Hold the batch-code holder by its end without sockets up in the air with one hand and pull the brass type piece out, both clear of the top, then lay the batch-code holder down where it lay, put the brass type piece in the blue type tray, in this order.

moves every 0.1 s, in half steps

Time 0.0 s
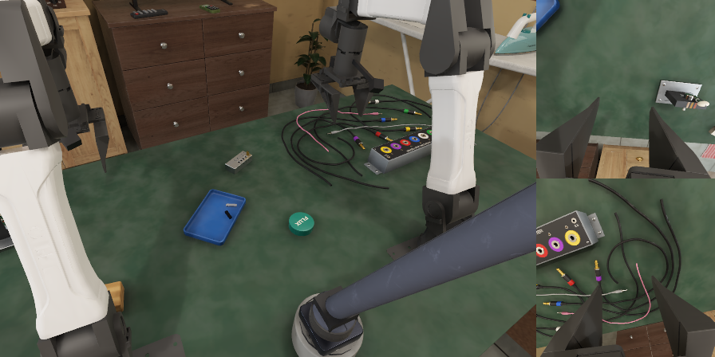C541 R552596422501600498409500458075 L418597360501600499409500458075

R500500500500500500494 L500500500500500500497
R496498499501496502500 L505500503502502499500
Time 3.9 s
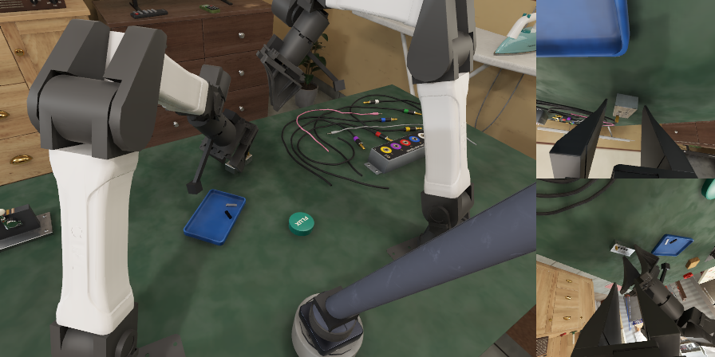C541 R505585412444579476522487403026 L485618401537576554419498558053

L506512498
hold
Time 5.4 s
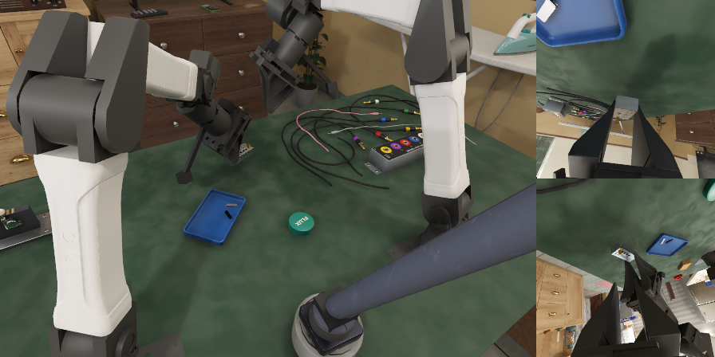C541 R501585408442576471534491406026 L484608398548573549428501569030

R453506471505468517500 L493420498520540482500
R457510470503468518500 L493440498517534485500
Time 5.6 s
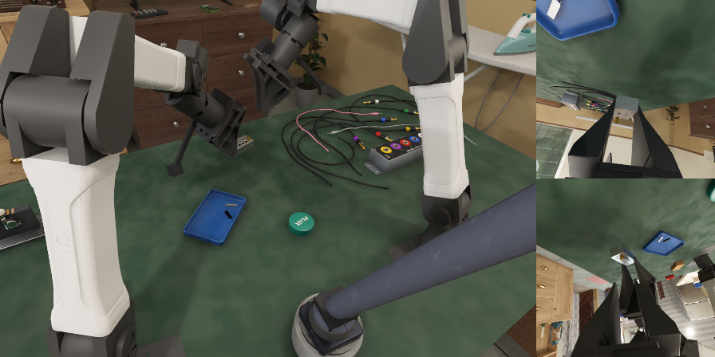C541 R497585406442574467543493410026 L483603397557569546436502577030

R458508476505468517500 L496454501513524488500
R468504482504474515500 L499468504511514493500
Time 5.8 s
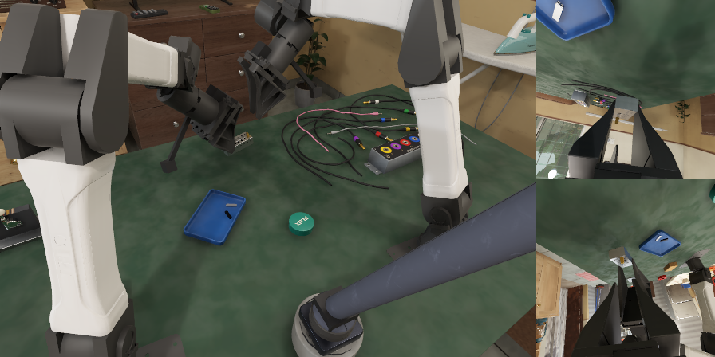C541 R494586404441571462551497414026 L483601397561566543441502581030

R476502488503480512500 L502474506
hold
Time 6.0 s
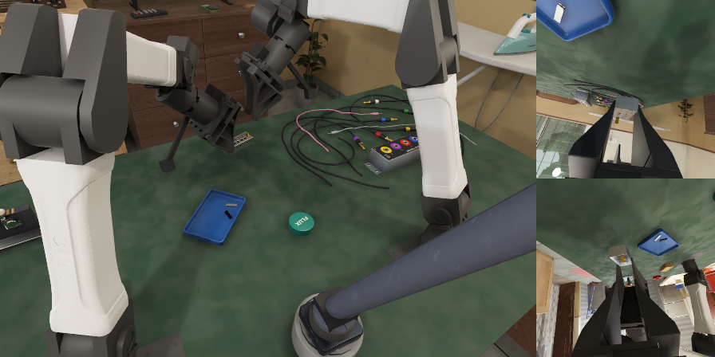C541 R492586403441570460556499417026 L483601396562566542442502582030

hold
hold
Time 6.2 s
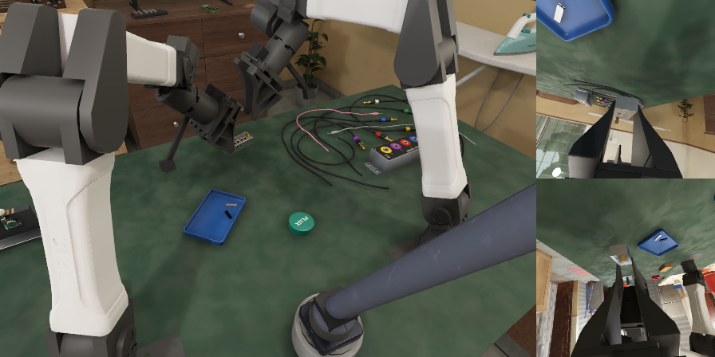C541 R492586403441570459556500417026 L483601396562566542442502581030

R492510494497498503500
R489518490495496503500 L502476508
